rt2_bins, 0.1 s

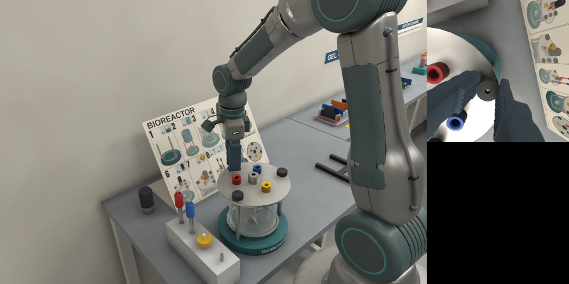R 470 -51 184, 1 0 -100, 81 -58 0, 26. Base. Camera -100 491 698, 67 -56 -49, -66 -75 -4

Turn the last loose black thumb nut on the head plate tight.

0 127 127 128 127 128 105 153 128 128 128
